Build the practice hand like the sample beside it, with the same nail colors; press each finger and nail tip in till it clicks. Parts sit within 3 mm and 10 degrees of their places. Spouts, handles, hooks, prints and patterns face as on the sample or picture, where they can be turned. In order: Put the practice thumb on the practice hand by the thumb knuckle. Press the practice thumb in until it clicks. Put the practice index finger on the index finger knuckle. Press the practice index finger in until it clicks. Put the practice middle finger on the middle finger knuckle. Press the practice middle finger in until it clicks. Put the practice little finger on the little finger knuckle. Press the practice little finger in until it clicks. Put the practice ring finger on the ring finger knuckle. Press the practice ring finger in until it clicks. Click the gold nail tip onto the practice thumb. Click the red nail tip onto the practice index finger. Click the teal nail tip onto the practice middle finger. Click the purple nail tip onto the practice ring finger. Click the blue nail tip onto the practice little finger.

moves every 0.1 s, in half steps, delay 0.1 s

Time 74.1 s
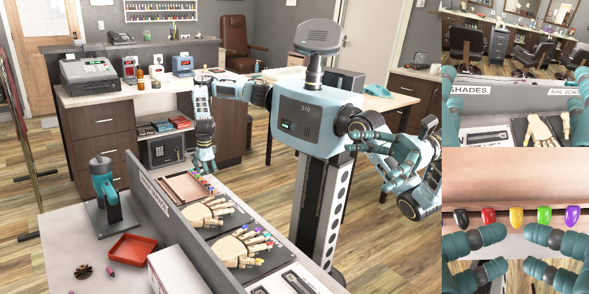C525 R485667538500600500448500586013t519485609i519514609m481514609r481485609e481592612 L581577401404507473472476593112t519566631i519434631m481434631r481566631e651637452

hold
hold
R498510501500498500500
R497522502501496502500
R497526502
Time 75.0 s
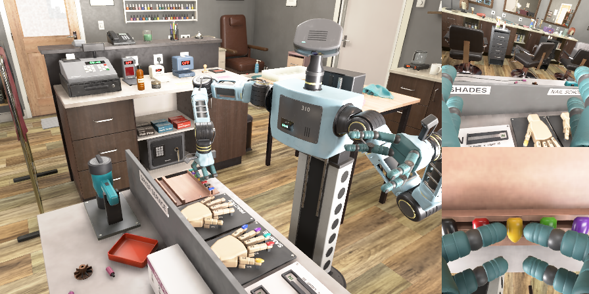C525 R484673538500600500447499585013t519485609i519515609m481515609r481485609e480593610 L581577401404507473472476593112t519566631i519434631m481434631r481566631e651637452

hold
Rt500505500i500495500m500495500r500505500
hold
Rt500505500m500495500
Rt500499500i500501500m500495500r500505500
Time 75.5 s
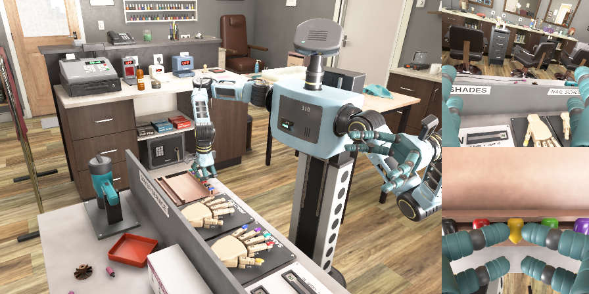C525 R484673538500600500446500584006t519489609i519512609m481512609r481488609e480593610 L581577401404507473472476593112t519566631i519434631m481434631r481566631e651638452

Rt500499500i500501500m500495500r500505500
Rm500495500
Rt500501500i500499500m500499499r500501500
Rt500503499i500496498m500497497r500502497
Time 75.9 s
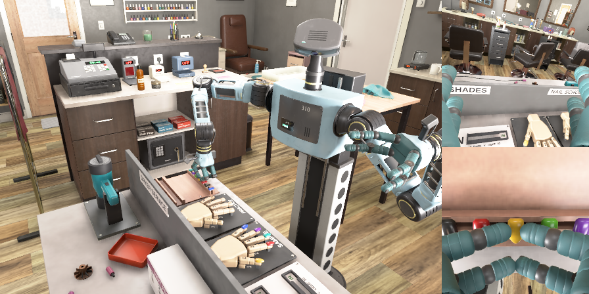C525 R484673538500600500446500584006t519489609i519512608m481506610r481493609e480593610 L581577401404507473472476593112t519566631i519434631m481434631r481566631e651637452

hold
Ri500496498r500503497
R500498503
R500492503r500503499
R501482502
R503464498t500503498i500495498m500496498r500503498
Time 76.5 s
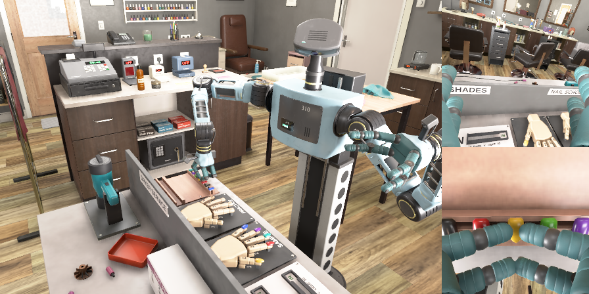C525 R484672538500600500446500584004t519490609i519511608m481506608r481493608e480593611 L581577401404507473472476593112t519566631i519434631m481434631r481566631e651637452

R504448492500502500500
R510444473500506500500t500504498i500494497m500495497r500505497e493476480
R517452452500510500500t500505497i500493495m500495496e485474456
R526468424500520500500m500494496r500506496e477478422
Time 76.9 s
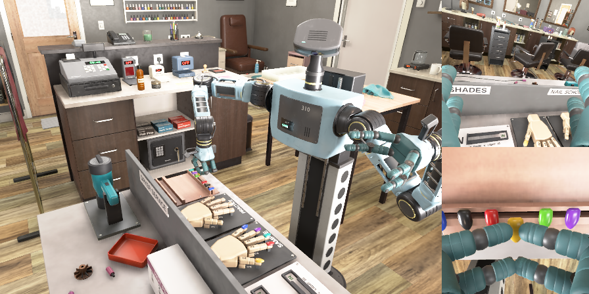C525 R485665536500600500447500585004t519490609i519511609m481505608r481494608e480591610 L581576401404507473472476593112t519566631i519434631m481434631r481566631e651638452

R532484402500528500500i500492494m500493495r500506496e477484392
R537496385499534498500t500506496i500491493r500507495
R539498379499536498500
R541498375499536498500i500490492m500492494r500508494
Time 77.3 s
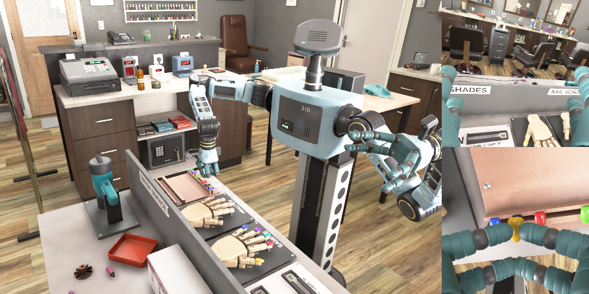C525 R489661520500600501461499592004t519491609i519511609m481505608r481494608e476588593 L581577401404507473472476593112t519566631i519434631m481434631r481566631e651638452

R541498375498538501500
R541500375498538501500
R539500374496538501500
R539500374497538500500
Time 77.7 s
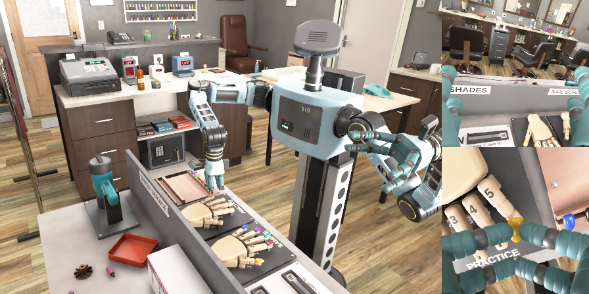C525 R496661497500600502483499599004t519491609i519511609m481505608r481494608e478588569 L581577401404507473472476593112t519566631i519434631m481434631r481566631e651638452

R537500375496536501500
R537502383497530500500
R534504395496522501500
R523512423
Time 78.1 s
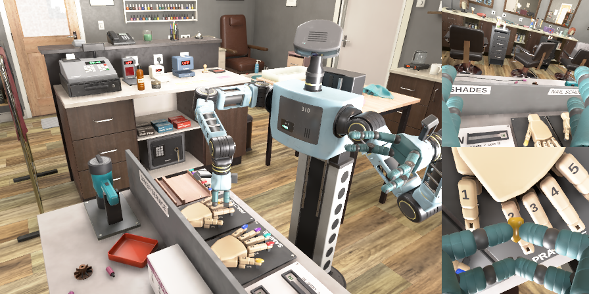C525 R503661475501600501505499600004t519491609i519511609m481505608r481494608e487591548 L581577401404507473472476593112t519566631i519434631m481434631r481566631e651638452

R514518452
R505516479
R501508494498500501500
R498502501
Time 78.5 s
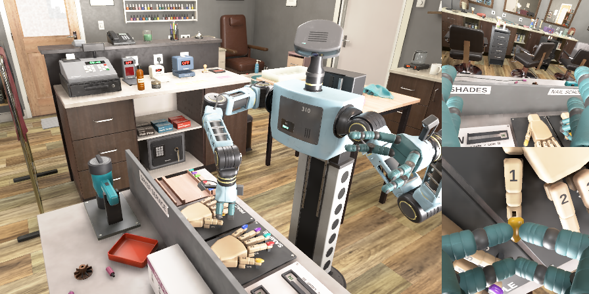C525 R507663463501600500510500600004t519491609i519511609m481505608r481494608e495594538 L581577401404507473472476593112t519566631i519434631m481434631r481566631e651638452

hold
hold
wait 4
R500506503
R501512504503500500500
